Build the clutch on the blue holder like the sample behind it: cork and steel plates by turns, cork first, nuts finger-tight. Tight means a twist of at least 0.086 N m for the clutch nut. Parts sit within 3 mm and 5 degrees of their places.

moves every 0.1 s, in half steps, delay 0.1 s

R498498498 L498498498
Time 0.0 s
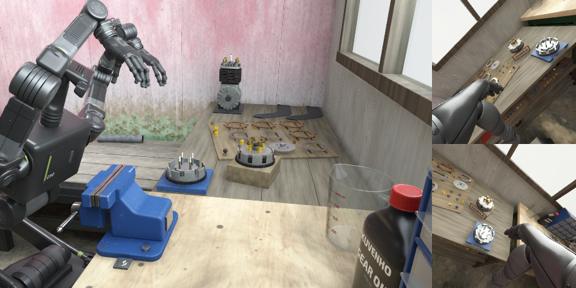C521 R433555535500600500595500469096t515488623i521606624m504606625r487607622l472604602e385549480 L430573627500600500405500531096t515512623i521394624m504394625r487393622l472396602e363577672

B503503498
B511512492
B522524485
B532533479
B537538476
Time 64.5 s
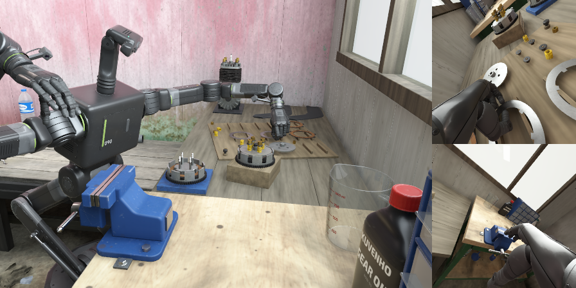C521 R408563459530594483582465454096t515488623i521606624m504606625r487607622l472604602e334588451 L568635632500600500488500599006t517470606i518440607m507457573r490460565l479461558e494589669

L498488500t500499499i500503499m500500497r500500497l500500498
L498480500m500500497r500500497l500500498
L498476500t500499499m500500497r500499498l500499498
L498466500
L498450498e500478496
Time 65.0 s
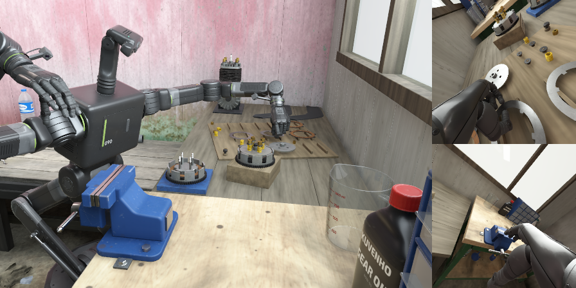C521 R408563459530594483582465454096t515488623i521606624m504606625r487607622l472604602e334588451 L568632632500600500488500599006t518470606i518440607m507457568r491460561l479460555e494588669

L485438483500502500500m500499499r499499499
L464436456
L443448430502504500500
L430462415502506500500
L424472407500506500500
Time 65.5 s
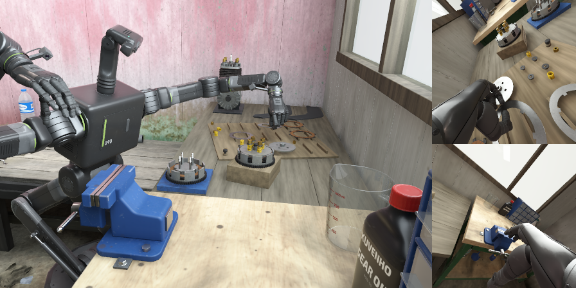C521 R408563459530594483582465454096t515488623i521606624m504606625r487607622l472604602e333587451 L561619622500600500490500600006t518470607i518440607m507456567r490459560l479460554e490584673

L424480407498506500500e489494515
L424480405498506500500
L422480403500506500500t500498498i500501500
L422480405500506502500
L424482405500506502500
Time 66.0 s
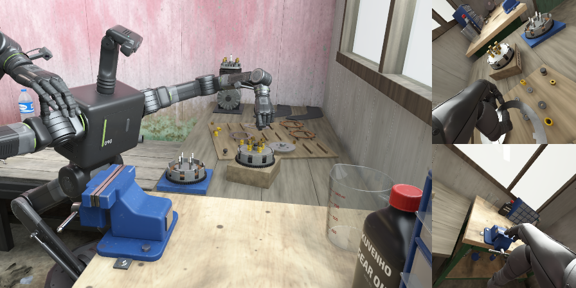C521 R408563459530594483582465454096t515488623i521606624m504606625r487607622l472604602e334588451 L542614598501600501495499600006t518470607i518440607m507456567r490459560l479460554e489583673

L424482407498506502500e515480481
L424482405498506500500
L424482405498506500500
L424484405500506500500
L424484407500506500500
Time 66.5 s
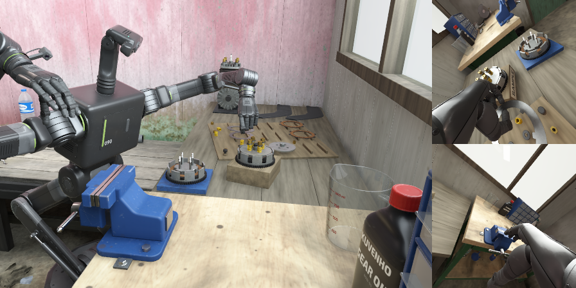C521 R408563459530594483582465454096t515488623i521606624m504606625r487607622l472604602e334588451 L523610575500600500500500600006t518469607i518440607m507456567r490459560l479460554e495578666

L424484407500506500500e530470445
L424484407498506500500e525464437
L424486407498506500500e525462429
L422488405500506500500e525464423
L424486407500506500500e520460413
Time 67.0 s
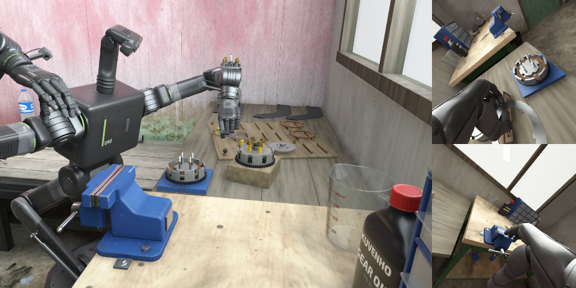C521 R408563459530594483582465454096t515488623i521606624m504606625r487607622l472604602e333587451 L506607553500600500505500600006t518469607i518440607m507456567r490459560l479460554e500571653

L426486407498506500500e516464413
L424488409498506500500e510462405
L424488409498506500500e506468400
L424488407500506500500e500466400
L434510419e496476408
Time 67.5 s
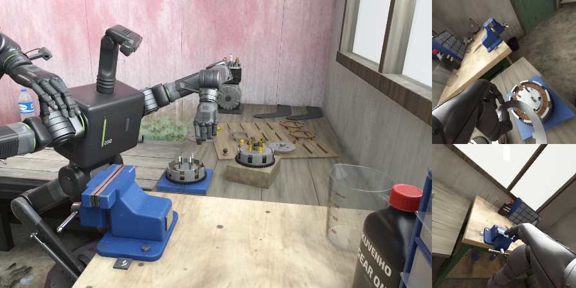C521 R408563459530594483582465454096t515488623i521606624m504606625r487607622l472604602e334588451 L485605527500600500511500599006t518469607i518440607m507456567r490459560l479460554e504560625

L449540440498504500500
L471566469
L489564488
L498544500
L498522504
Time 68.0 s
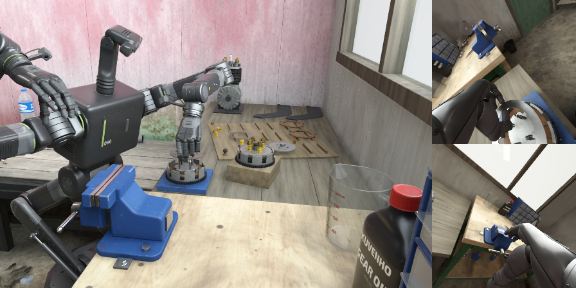C521 R408563459530594483582465454096t515488623i521606624m504606625r487607622l472604602e334587451 L477616516500600500513500599006t518469607i518440607m507456567r490459560l479460554e504563614

hold
hold
hold
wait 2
L502496504
L502498504
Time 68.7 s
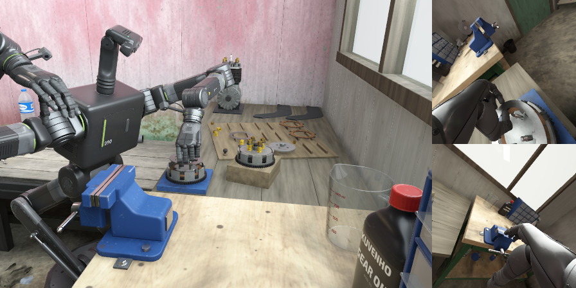C521 R408563459530594483582465454096t515488623i521606624m504606625r487607622l472604602e334587451 L476618516500600500513500599006t518469607i518440607m507456567r490459560l479460554e505563614

hold
hold
hold
L496506502500502494500
L496514500500502490500
L494522500500502492500e495492488
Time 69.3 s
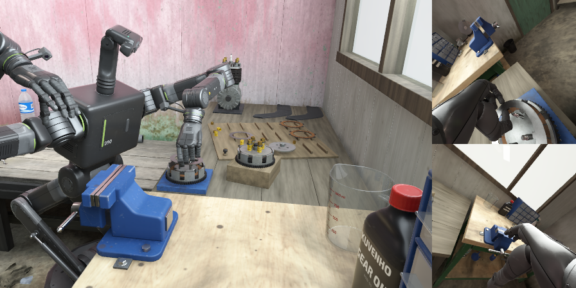C521 R408563459530594483582465454096t515488623i521606624m504606625r487607622l472604602e334587451 L477619516501600500513500599006t518469607i518440607m507456567r490459560l479460554e505563615

L498524500500500496500
L500522502
L500518502500500498500
L498510502
hold
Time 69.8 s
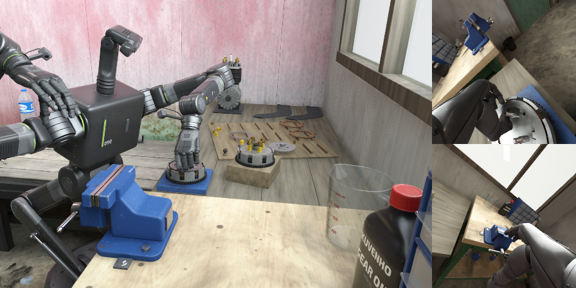C521 R408563459530594483582465454096t515488623i521606624m504606625r487607622l472604602e334587451 L476625516505600500514499599006t518469607i518440607m507456567r490459560l479460554e505563613

hold
hold
L500496504i500501500
Lt499500500i500501500
L500494504t500501500i500499500
L500494504t500502500i500498500
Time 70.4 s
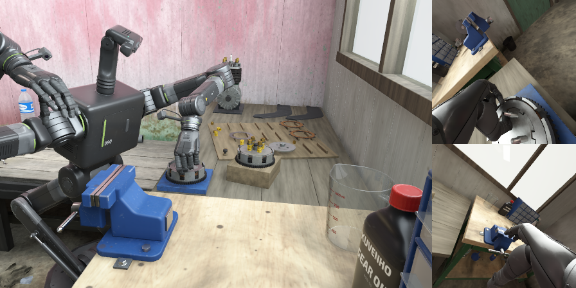C521 R408563459530594483582465454096t515488623i521606624m504606625r487607622l472604602e334587451 L476625516505600500514499599007t518470607i518440607m507456567r490459560l479460554e505563613

Lt500503500i499497500
L500492504t500504501i499497500
L498476504t499507501i499493500m500500503r500500502l500500502
L498458502t499504499m500501505
L500446502t499501499m500501505l500500503
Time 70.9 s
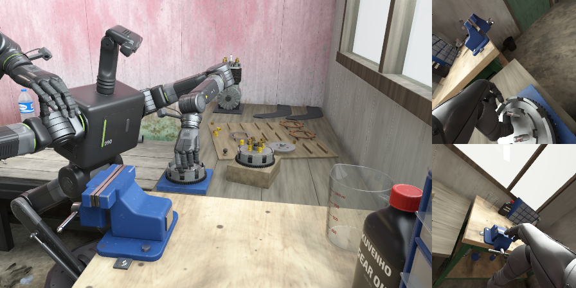C521 R408563459530594483582465454096t515488623i521606624m504606625r487607622l472604602e334587451 L476622516505600500514500599016t517476608i517434607m507456569r490459561l478460555e504563613

L500444502t500499499m500500504r500500502
L500462504r500500502
Li500499500r500500502l500500501
Lr500500502
Ll500501501
L498498502
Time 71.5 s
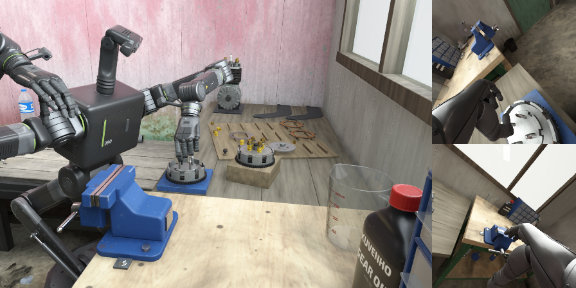C521 R408563459530594483582465454096t515488623i521606624m504606625r487607622l472604602e334587451 L476613516505600500514499599018t517476606i517430607m507456574r490459565l478461559e503560615

Lr500501501
Ll501500501
L498498502
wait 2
L498468502e492482500
L500438504e488472509
L511412516498492500500e485466521
L525412533500480502500e484466537
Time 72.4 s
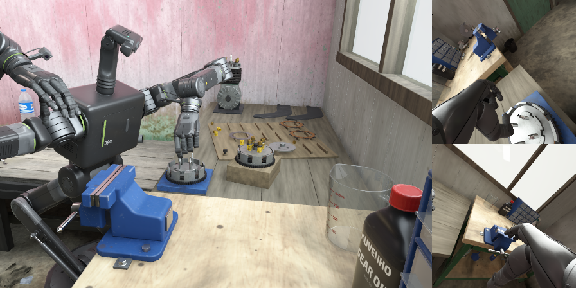C521 R408563459530594483582465454096t515488623i521606624m504606625r487607622l472604602e334587451 L476606516506600500514500599018t517476606i517430607m507456574r490460566l479460560e501555616

L547430556500462502500e483468563
L563458575500450502500e483478579
L574482589500442502500e482486589
L576492593500440502500e480492587
L576500593500438502500e480498583
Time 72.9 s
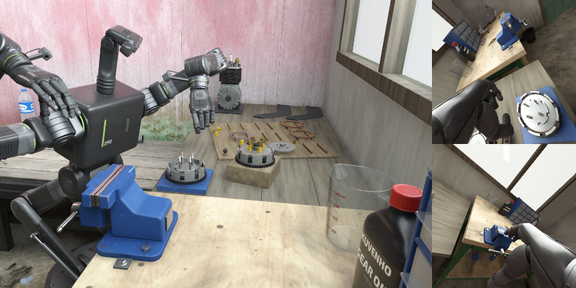C521 R408563459530594483582465454096t515488623i521606624m504606625r487607622l472604602e334587451 L488594530504600501482500598018t517476606i517430607m507456574r490460566l479460560e498550631

L576502591500440500500
L576504591500440500500
L576506591498440502500
L576506591498438502500e483514557
L578506593498438502500e480514553
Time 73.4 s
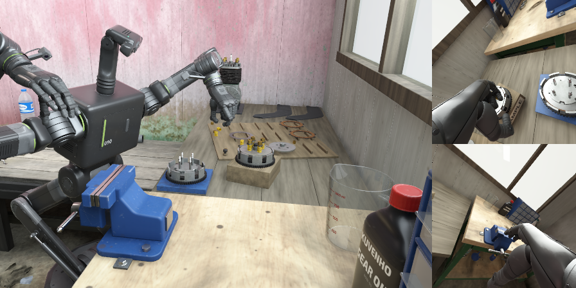C521 R408563459530594483582465454096t515488623i521606624m504606625r487607622l472604602e334588451 L507595552501600501435500576018t517476606i517430607m507456574r490460566l479460560e494553650

L576506593498440502500e488526547
L576508591498440502500e496538544
L578508591496440502500e496534536
L576508591496440500500e491526532
L576508593496440500500e491522528
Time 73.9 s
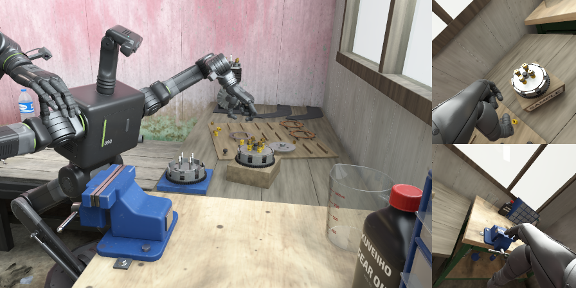C521 R408563459530594483582465454096t515488623i521606624m504606625r487607622l472604602e334588451 L527597574499600498406500533018t517476606i517430607m507456574r490460566l479460560e491560662

L576506593494438500500e491520524
L576506591494440498500e493518520
L574508589492440498500e495516516
L574508591492440498500e497514512
L572510591492440496500e500512506
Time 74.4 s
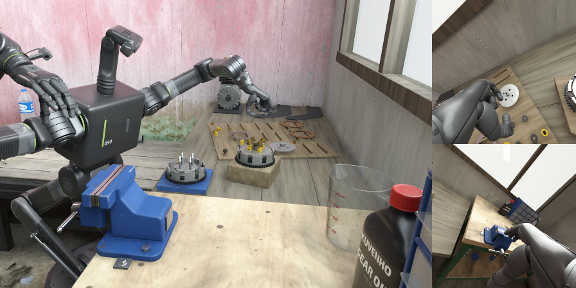C521 R408563459530594483582465454096t515488623i521606624m504606625r487607622l472604602e334587451 L548599599502600491403499476018t517476606i517430607m507456574r490460566l479460560e489566669

L572510591492440494500e502512504
L572508589492440492500e504508500
L572510591492440492500e508506494
L572512591492440490500e510504490
L572512587491440488500
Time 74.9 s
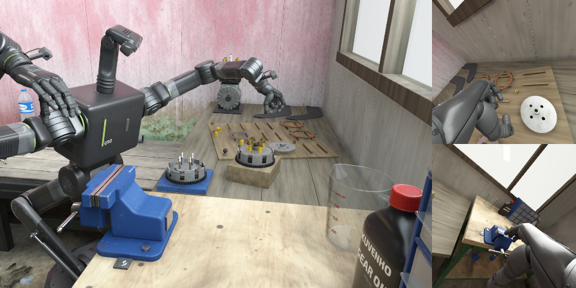C521 R408563459530594483582465454096t515488623i521606624m504606625r487607622l472604602e333588451 L567602621512598486427499431018t517476606i517430607m507456574r490460566l479460560e490568668

L572510587491440486500
L572510587493440486500
L572510587495440486500
L572512583497440486500e533498442
L570516583497442484500e541502432
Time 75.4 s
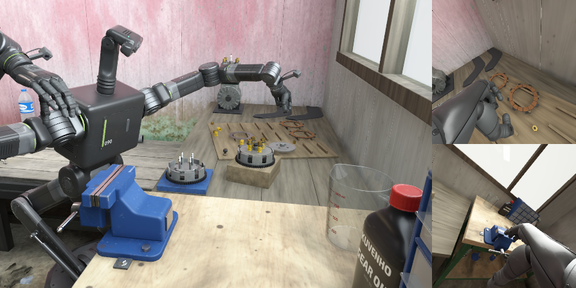C521 R408563459530594483582465454096t515488623i521606624m504606625r487607622l472604602e334588451 L586606643528595491471499404018t517476606i517430607m507456574r490460566l479460560e496569659

L563532575499448486500
L557554566499454488500
L540574542502468490500
L521588525502480494500
L506580510
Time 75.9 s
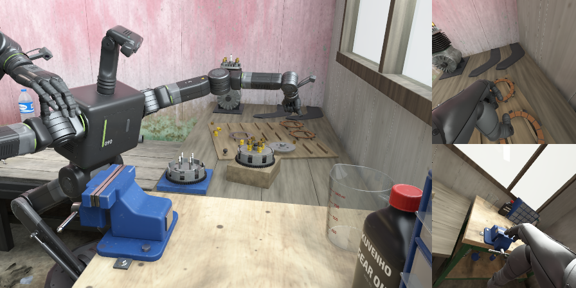C521 R408563459530594483582465454096t515488623i521606624m504606625r487607622l472604602e334588451 L600619659539592503509500400018t517476606i517430607m507456574r490460566l479460560e505578644

L500562502
L500534500
L498512500
hold
hold
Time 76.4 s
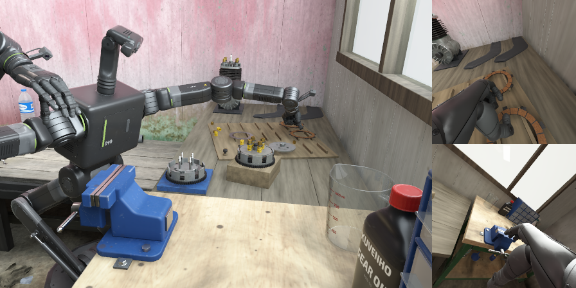C521 R408563459530594483582465454096t515488623i521606624m504606625r487607622l472604602e334588451 L600630660539592504511500401018t517476606i517430607m507456574r490460566l479460560e506582644

L498498500
hold
hold
L500498498
hold
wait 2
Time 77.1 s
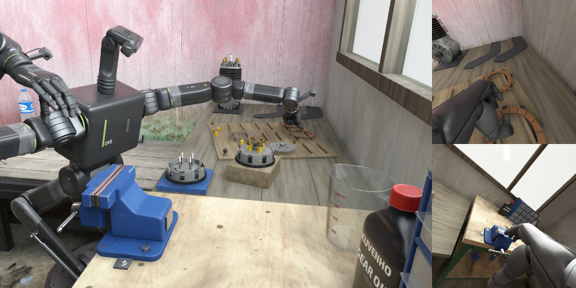C521 R408563459530594483582465454096t515488623i521606624m504606625r487607622l472604602e334588451 L601630660539592504511500401018t517476606i517430607m507456574r490460566l479460560e506582643

L498510500
L498522500
L498526500
L498520500
L498510502
L498504502
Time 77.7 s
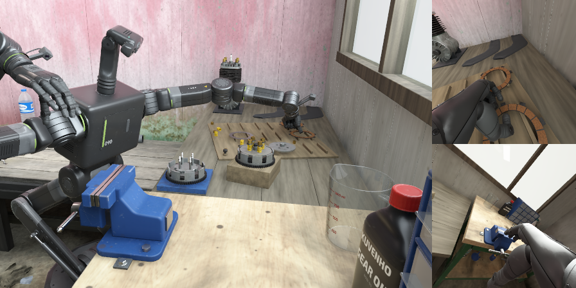C521 R408563459530594483582465454096t515488623i521606624m504606625r487607622l472604602e334588451 L601635660539592504511500401018t517476606i517430607m507456574r490460566l479460560e506584644

hold
hold
hold
Lt500495500i500504500
hold
Li501504500
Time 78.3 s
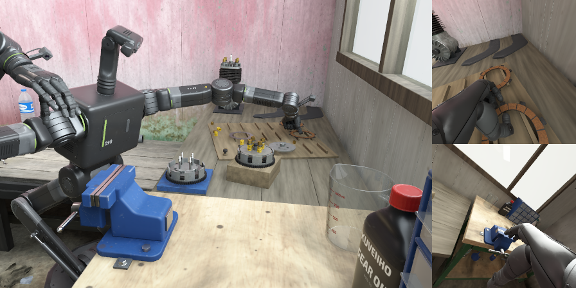C521 R408563459530594483582465454096t515488623i521606624m504606625r487607622l472604602e334588451 L601635660539592504511500401013t517473606i517433607m507456574r490460566l479460560e506585644

Li501504501
Lt500499500i500504501
Lt500498500i500505500
Li500500499
Lt500499499i500502499
Lt501497498i501504498m500500498r500500498l500500498
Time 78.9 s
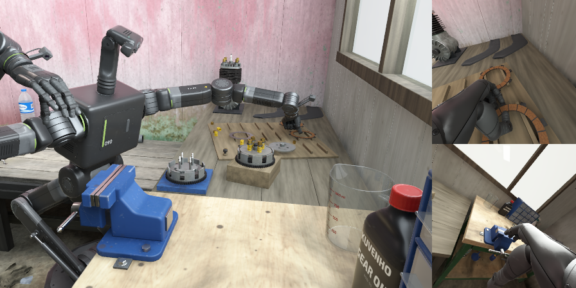C521 R408563459530594483582465454096t515488623i521606624m504606625r487607622l472604602e334588451 L601635660539592504511500401009t517470607i518437608m507456574r490460566l479460560e506584644

Lt501496497i501507497m500500497r500500497
L498492500m500500497r500500497l501500497
L498486500t500494498i501507497m500500497r500500497
L498480500i501507498m500500497r500500497l501499498e500486494
L498478500t500495498m500500497r500500497l500500498
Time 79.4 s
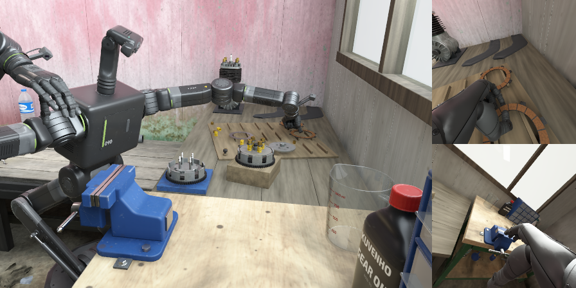C521 R408563459530594483582465454096t515488623i521606624m504606625r487607622l472604602e334588451 L601634660539592504511500401007t518470606i518438607m507456569r490460562l479460556e506583643

L490472498m500500497r500500497l500500498
L474468497
L450472496t500494497m500500497r500499497l500499498
L424484495e458486594
L404494492
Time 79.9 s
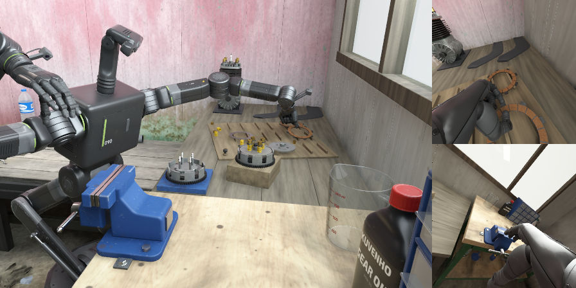C521 R408563459530594483582465454096t515488623i521606624m504606625r487607622l472604602e333587451 L592628659539592504511500401007t518470607i518440607m507456565r490459558l478459553e501578655

L391496489i501505498m500499498r500499499l500499498
L387502487
L395512487
L415524490498500502500r499499499
L452536496
